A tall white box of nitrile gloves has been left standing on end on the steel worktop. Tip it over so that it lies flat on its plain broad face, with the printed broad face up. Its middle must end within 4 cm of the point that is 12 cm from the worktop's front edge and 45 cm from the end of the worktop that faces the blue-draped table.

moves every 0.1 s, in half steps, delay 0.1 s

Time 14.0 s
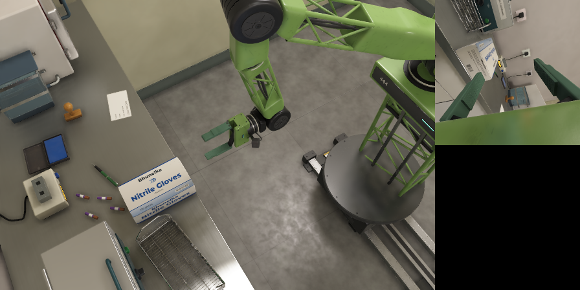C560 R478777409413501450499400500104e512663435

R500498500
hold
hold
hold
hold
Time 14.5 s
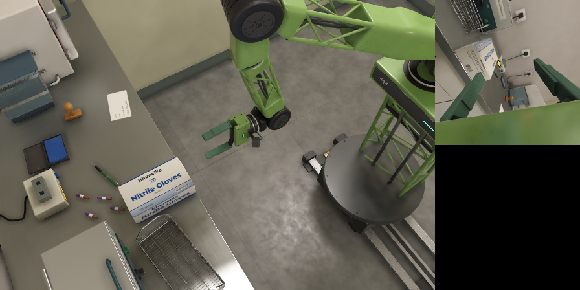C560 R478777409413500450500400500104e512663435

hold
hold
hold
hold
hold
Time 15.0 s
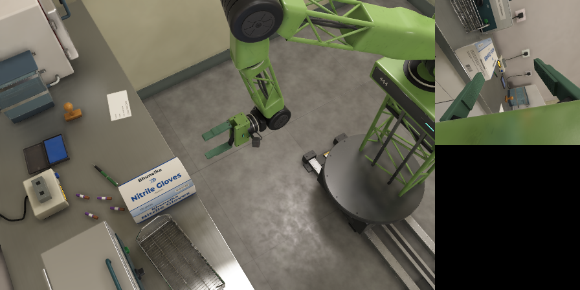C560 R478777409413500450500400500104e512663435

done
